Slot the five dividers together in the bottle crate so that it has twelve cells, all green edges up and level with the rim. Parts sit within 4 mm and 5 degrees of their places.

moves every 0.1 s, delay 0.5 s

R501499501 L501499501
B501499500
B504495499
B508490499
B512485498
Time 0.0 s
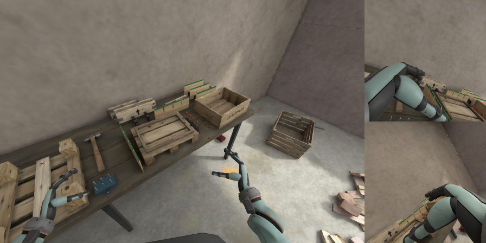C541 R536609320422512561557473578081t513490603i518589604m503590605e577619206 L413616306564521574570523433080t513510603i518411604m503411605e399604187 E492540

B516480497
B520475496
B523471496
R501500501 B526467496
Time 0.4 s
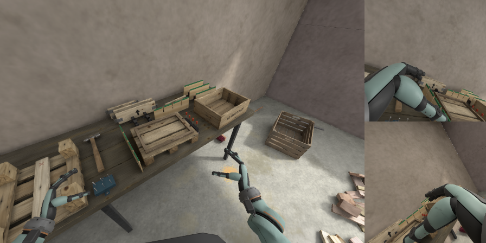C541 R537608321422512562557473577081t513490603i518589604m503590605e577619207 L414616307564521574570523433080t513510603i518411604m503411605e399604187 E492540

B529463495
L501499501 B532459494
B535456494
B538454494
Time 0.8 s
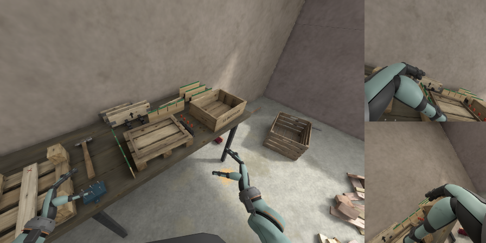C541 R537609321422512562557473578081t513490603i518589604m503590605e576619206 L414616307564521574570523433080t513510603i518411604m503411605e398604186 E492540

B540451493
B541448492
B541447493
B543446493
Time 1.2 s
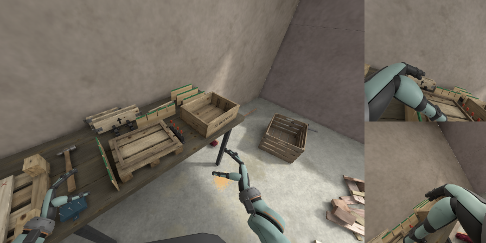C541 R537609321422512562557473577081t513490603i518589604m503590605e575619205 L414616307564521574570523433080t513510603i518411604m503411605e397604185 E492540

B544444492
B544444492
B544444492
B544445492
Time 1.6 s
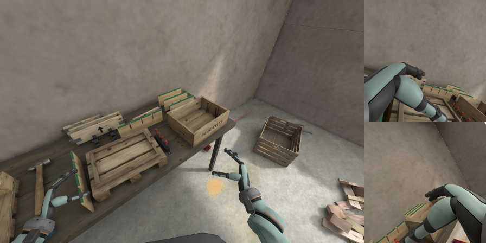C541 R536609320422512561557473578081t513490603i518589604m503590605e575619203 L414616306564521574570523432080t513510603i518411604m503411605e397604184 E492540

B543446493
B542448493
B540449493
B538451493
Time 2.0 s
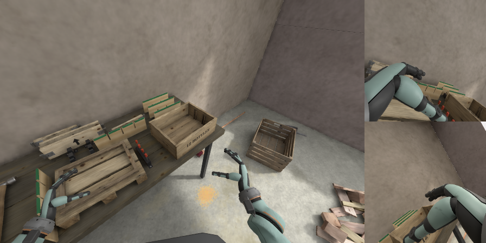C541 R536609320422512561557473578081t513490603i518589604m503590605e574619203 L413616306564521574570523432080t513510603i518411604m503411605e396604183 E492540

B536454494
B534458494
B531461494
B528464495
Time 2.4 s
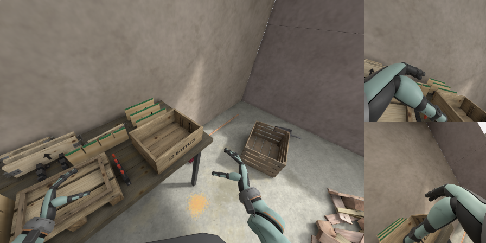C541 R536609320422512561557473578081t513490603i518589604m503590605e574619203 L413616306564521574570523432080t513510603i518411604m503411605e396604183 E492540

B525468496
B522473496
R499498499 B518478497
B515482498
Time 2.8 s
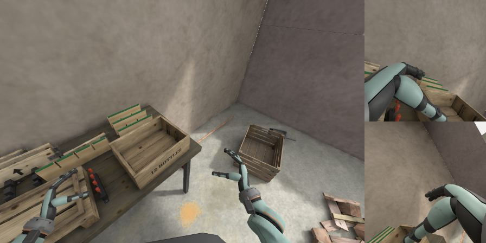C541 R536609320422512561557473578081t513490603i518589604m503590605e574619204 L413616306564521574570523432080t513510603i518411604m503411605e396604184 E492540

B511487498
B507492499
hold
hold
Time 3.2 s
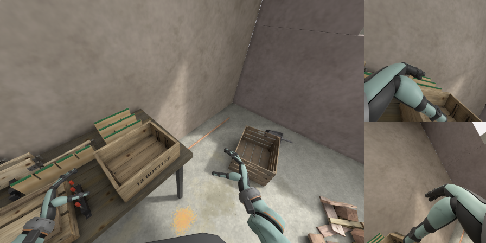C541 R536609320422512561557473578081t513490603i518589604m503590605e575619204 L413616306564521574570523432080t513510603i518411604m503411605e397604185 E492540

hold
hold
hold
hold
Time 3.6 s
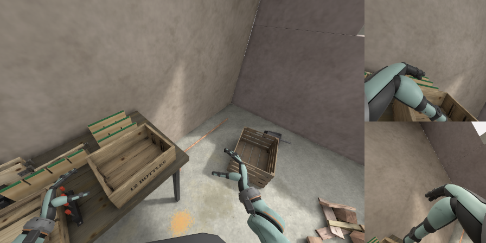C541 R536609320422512561557473578081t513490603i518589604m503590605e576619205 L413616306564521574570523432080t513510603i518411604m503411605e398604186 E492540

E501500
E515502
E543505
E577510
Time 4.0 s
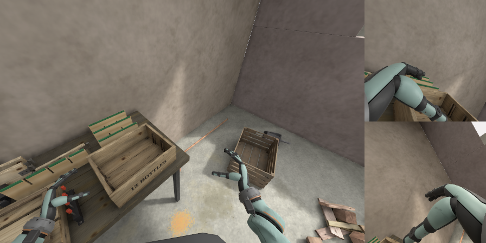C541 R536609320422512561557473578081t513490603i518589604m503590605e577619207 L413616306564521574570523433080t513510603i518411604m503411605e399604187 E492540

E606513
E623515
E624515
E609514
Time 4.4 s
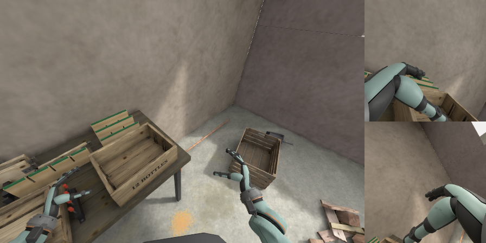C542 R542609318426512566562473574081t513490603i518589604m503590605e575619201 L418616312569521570566523428080t513510603i518411604m503411605e396604193 E496540

E580510
hold
hold
hold
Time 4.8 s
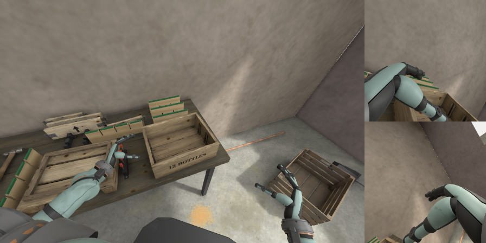C545 R574608293460512591587473542081t513490603i518589604m503590605e556618173 L459615338591521535530523407080t513510603i518411604m503411605e390603240 E520543

hold
hold
hold
hold
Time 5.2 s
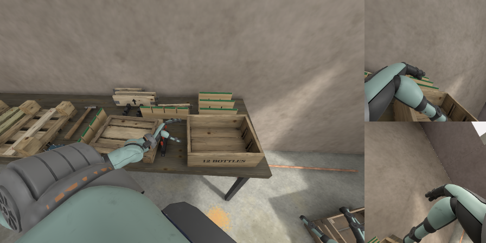C547 R590607266492512599596473511081t513490603i518589604m503590605e534617159 L497614346598521503498523403080t513510603i518411604m503411605e399602276 E539546

L493499502499498501500t500496501i500504501m500504500
L484498504498495502500t500490501i500510501m500510500
L475498506498492504500t500489501i500512501m500512500
L467498508497489505500t500487500i500512500m500512500
L459497510496486506500t500489500i500511500m500512500
L454497511496485507500t500489500i500511500m500512500
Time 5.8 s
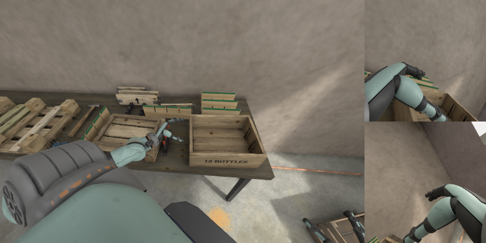C547 R591607265494512599596473510081t513490603i518589604m503590605e533617158 L498614347598521502497523403080t513510603i518411604m503411605e399602277 E540546

L452497512496485507500t500487500i500511500m500512500
L452498513496484507500t500498500i500501500m500502500
L453498513495484507500t500490499i500505499m500502499
L453497513494484506500t500500499i500503500m500502500
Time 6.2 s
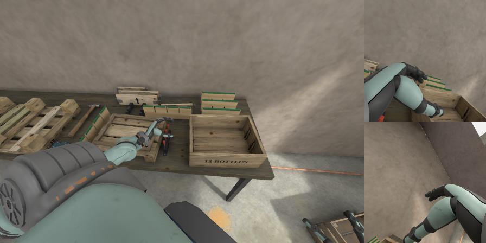C547 R591607265494512599596473510081t513490603i518589604m503590605e533617158 L484614350595528514510519402060t513497605i518425606m503424605e398601269 E540546

L452497514494483506500t500496500i500505500m500505500
L452498514494483505500t500498500i500503500
L452498514494484505500t500496500i500503500m500501500
L453498514493484505500t501483496i500511497m500505498
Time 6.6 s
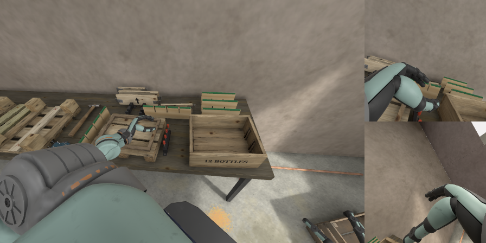C547 R591607265494512599596473510081t513490603i518589604m503590605e533617158 L460613357584541535533514406040t513487605i518434605m503434605e400599254 E540546

L453498514492484504500t500499500i500501500m500501500
L453497514493484504500t501490498i500507498m500505499
L453497515493484504500t499507502i500495501m500499501
L452497515492483504500i500496501
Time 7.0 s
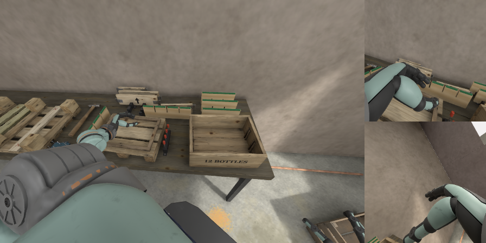C547 R591607265494512599596473510081t513490603i518589604m503590605e533617158 L440613363572550548551509415032t513483604i518439605m504438605e402601251 E540546

L453497515492483503500
L453497515492484502500
L453497515492484501500t500502500e489491524
L453497516492484501500e489489526
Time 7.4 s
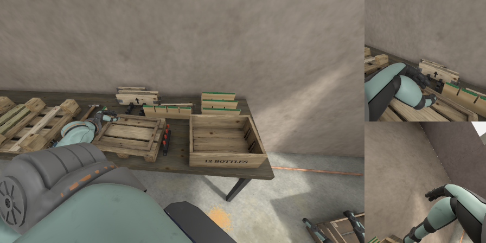C547 R591607265494512599596473510081t513490603i518589604m503590605e533617158 L418613369556560557569504428019t513475603i518445604m504441604e401601254 E540546

L453497516492484501500e490489529
L454496515492484501500
L460497513492486501500
L466497512494488501500
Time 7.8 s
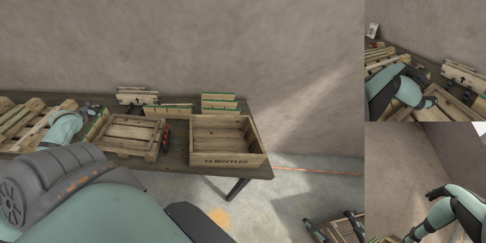C547 R591607265493512599596473510081t513490603i518589604m503590605e533617158 L396612376540569561584498446028t512481605i518440605m504440605e397599263 E540546

L476497509496491501500
L484497506497493501500
L493497503498496501500
L499498501
